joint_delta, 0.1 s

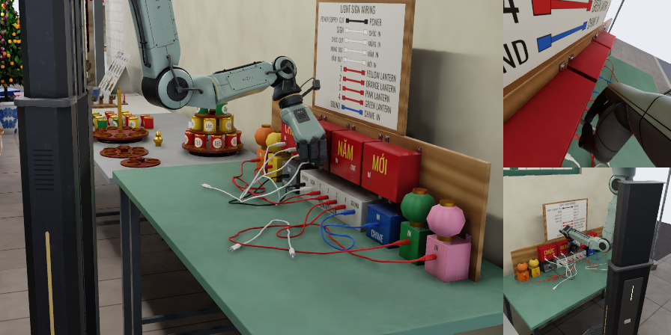R joints -35 4 96 -29 -95 106, 508 185 129, 15 24 -96, 36 -92 -18, 0, tips 22 44 129, 25 66 132, 9 55 75, -14 52 67. Torso joints 834. Base. Camera 314 -1598 546, 1 97 -23, 100 -1 2

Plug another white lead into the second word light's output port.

R502512484501507501500t506522487i505479485m500500500r500500500 B500500500
